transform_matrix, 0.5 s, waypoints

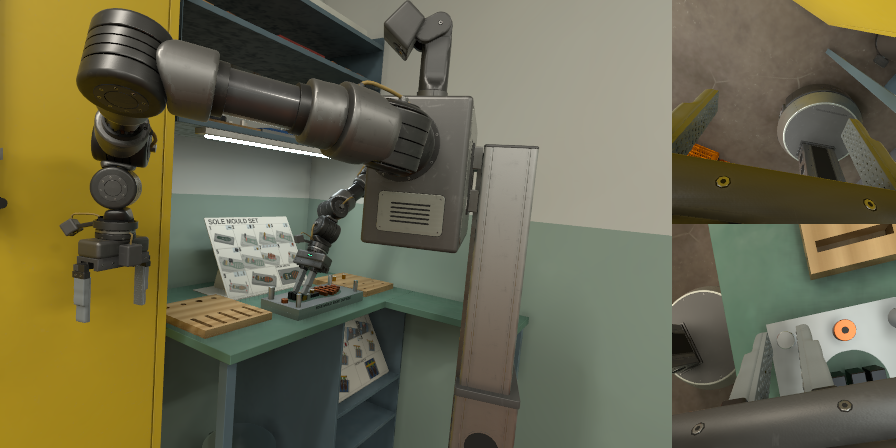R 425 -248 87, 15 48 -86, 96 -29 0, 23. L 520 362 170, 0 0 -100, 0 -100 0, 110. Base. Camera -79 934 409, 32 -94 -9, -94 -33 8
right matrix: 0.247 0.958 0.146 0.425 0.827 -0.287 0.483 -0.248 0.504 0.002 -0.863 0.087; gripper: 0.023
left matrix: 1.000 0.000 0.001 0.520 0.000 -1.000 -0.002 0.362 0.001 0.002 -1.000 0.170; gripper: 0.110
base: 0.000 0.000 0.000

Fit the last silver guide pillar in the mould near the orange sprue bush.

right matrix: 0.247 0.958 0.146 0.366 0.828 -0.287 0.483 -0.306 0.504 0.002 -0.864 0.099; gripper: 0.044
left matrix: 1.000 0.000 0.001 0.519 0.000 -1.000 -0.002 0.362 0.001 0.002 -1.000 0.170
